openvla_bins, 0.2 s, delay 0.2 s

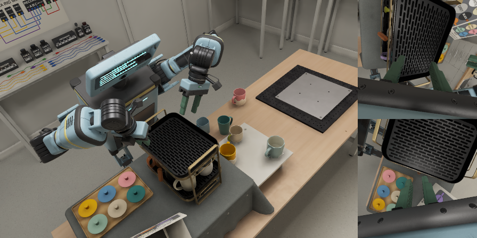R -123 79 927, 29 44 85, 94 4 -34, 20. L 36 -32 1015, -23 89 40, -72 12 -68, 52. Base. Camera 1237, -16 -70 -69

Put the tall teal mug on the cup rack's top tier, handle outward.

128 128 128 128 128 128 47 128 128 128 128 128 128 121 127 139 136
